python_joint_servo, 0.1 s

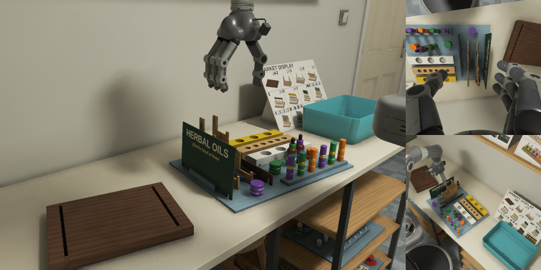R joints -11 19 24 108 -24 62 -69, 490 266 309, 2 4 -100, 0 100 4, 108, tips 0 -71 176, 30 60 178, 0 60 178, -30 60 178. Torso joints 818. Base. Camera -237 795 475, 81 -47 -34, -50 -86 0
arm.servo_j([-0.189, 0.325, 0.414, 1.886, -0.427, 1.085, -1.203])
arm.gripper.move(0.108)
arm.move_thumb(0.000, -0.071, 0.176)
arm.move_index(0.030, 0.060, 0.178)
arm.move_middle(0.000, 0.060, 0.178)
arm.move_ring(-0.030, 0.060, 0.178)
torso.move(0.818)
base.move(0.000, 0.000, 0.000)

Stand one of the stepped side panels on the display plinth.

arm.servo_j([-0.175, 0.333, 0.413, 1.888, -0.413, 1.051, -1.210])
arm.gripper.move(0.090)
arm.move_thumb(0.000, -0.062, 0.175)
arm.move_index(0.030, 0.048, 0.178)
arm.move_middle(0.000, 0.048, 0.178)
arm.move_ring(-0.030, 0.048, 0.178)
